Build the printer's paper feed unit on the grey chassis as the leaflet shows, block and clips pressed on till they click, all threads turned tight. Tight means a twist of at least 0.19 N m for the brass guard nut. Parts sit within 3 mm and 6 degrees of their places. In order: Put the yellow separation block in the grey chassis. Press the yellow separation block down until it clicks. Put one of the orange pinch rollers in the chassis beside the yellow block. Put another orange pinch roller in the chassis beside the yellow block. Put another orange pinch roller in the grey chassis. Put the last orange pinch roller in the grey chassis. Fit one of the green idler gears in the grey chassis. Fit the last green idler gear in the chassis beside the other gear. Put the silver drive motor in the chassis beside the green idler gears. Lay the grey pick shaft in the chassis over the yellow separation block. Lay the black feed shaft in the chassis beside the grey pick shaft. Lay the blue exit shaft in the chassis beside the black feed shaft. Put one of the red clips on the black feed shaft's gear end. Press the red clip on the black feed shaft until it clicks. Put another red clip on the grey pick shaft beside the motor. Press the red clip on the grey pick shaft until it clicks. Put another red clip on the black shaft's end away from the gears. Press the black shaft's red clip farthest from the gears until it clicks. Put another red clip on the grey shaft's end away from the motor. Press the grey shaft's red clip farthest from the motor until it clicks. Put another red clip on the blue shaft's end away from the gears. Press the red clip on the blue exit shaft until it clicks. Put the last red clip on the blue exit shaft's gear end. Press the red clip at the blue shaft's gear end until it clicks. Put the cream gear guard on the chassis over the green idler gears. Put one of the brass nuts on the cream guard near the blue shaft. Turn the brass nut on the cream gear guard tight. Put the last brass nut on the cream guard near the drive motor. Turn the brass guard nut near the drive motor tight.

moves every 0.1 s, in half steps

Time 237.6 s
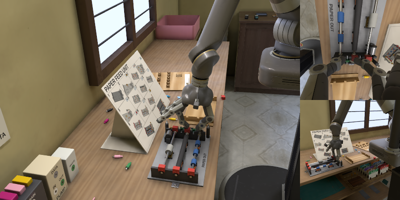C527 R533650487488599502404487524023t500475675i530625657m500521675r470624658e588498511

Rm500504505
hold
Rm500505506
Rm500506506
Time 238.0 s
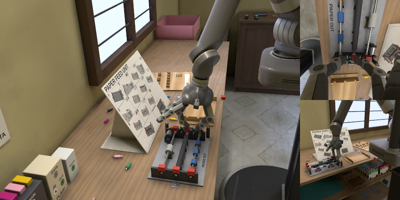C527 R533650487487599503404487524023t500475675i530625657m500521675r470624658e588498510

R506524499m500506506
R506530499m500507506
R506534499m500508506
R506534499m500509507
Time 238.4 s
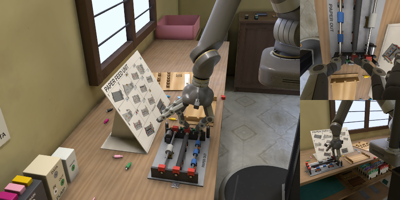C527 R533650487486599503404486525023t500475675i530625657m500521676r470624658e589498510

hold
Rm500510508
hold
Rm500511508
Rm500512508
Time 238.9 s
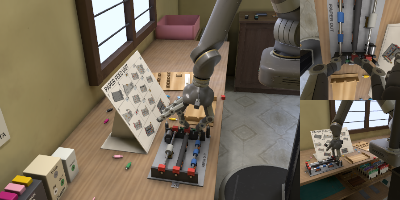C527 R533650487486599503404486525023t500475675i530625657m500521676r470624658e589498510

R504530501
R504502501m500513508
R505472507497498491500m500514507
R503452541495488493500
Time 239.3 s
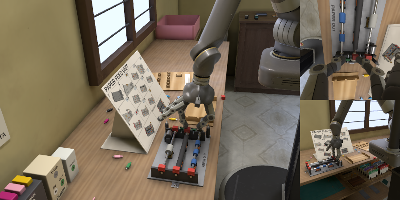C527 R534648487488599503404487524030t500475675i530625657m500528683r470624658e591496513

R508446579493476495500m500496497e530460579
R516464592491470496500m500491494e530468568
R521486587491470496500m500491494e522478557
R523496585492470497500m500495497e515486550
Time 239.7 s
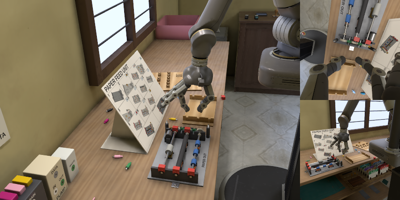C527 R537639505491599494400491504027t500475675i530625657m500525679r470624658e597489528

R529498587493470495500e515488550
R536496584493470495500e515490553
R540498582495470495500e516490556
R546496583495468495500e519492552
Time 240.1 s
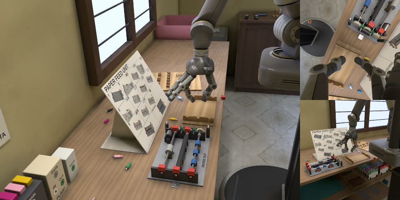C527 R544638522495599488401493485025t500475675i530625657m500523678r470624658e601487540

R553496589493466495500e522494549
R562496595493464493500
R574496597494462491500
R581496594494464491500
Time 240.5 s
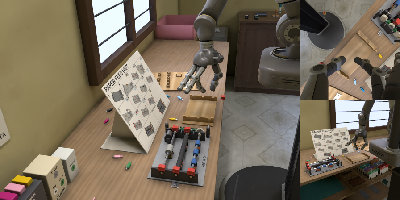C527 R559637544505598481410496456025t500475675i530625657m500523678r470624658e607485550

R585496591494464491500
R592498586496464491500
R592500577498466489500
R573508556499474492500
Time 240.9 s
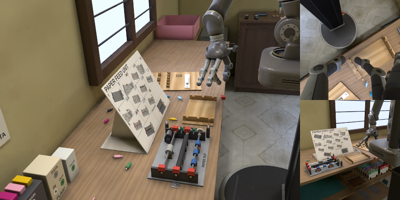C527 R579636563515597479425498434025t500475675i530625657m500523678r470624658e613484555

R545518534501484494500
R520514516
R505506505
R500502500500498498500
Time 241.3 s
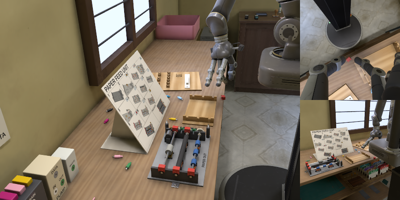C527 R586639568519596480430499429025t500475675i530625657m500523678r470624658e612485558

hold
hold
R497510504500482500500t500498501m500502500
R495520507500462498500
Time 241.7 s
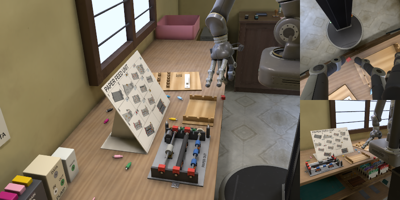C527 R585640568521596481435499424025t500475676i530625657m500523678r470624658e611485559

R488530510500448498500
R486536510500436498500t500499500
R488538510500430498500
R488538510500434498500
